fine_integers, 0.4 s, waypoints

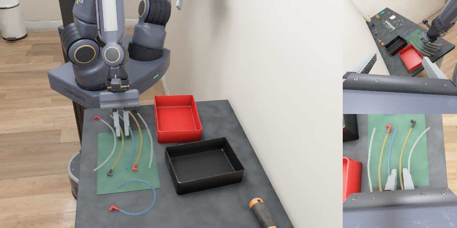R 353 -326 26, 38 -35 -86, -68 -73 0, 14. L 365 15 330, 40 -79 -47, -89 -21 -41, 110. Camera 855 -821 651, -44 65 -62, 81 58 4
35297,-32589,2636,26566,-10371,7332,1381,36543,1528,32968,17241,-17386,14071,11000

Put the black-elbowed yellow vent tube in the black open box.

35220,-32545,1414,26569,-10369,7342,1381,36545,1532,32967,17235,-17393,14078,11000
